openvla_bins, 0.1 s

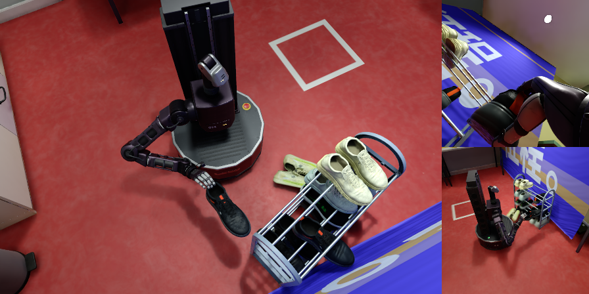R -40 175 1367, 63 73 -24, 14 -42 -90, 75, tips 15 -15 102, 17 77 105, 3 70 106, -10 71 103, -23 71 92. Base. Camera 1743, -7 -42 -90

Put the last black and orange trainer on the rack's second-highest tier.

139 124 130 128 125 122 191 127 128 128 129 128 128 128 128 128 128 128 128 128 128 128 128 128 128
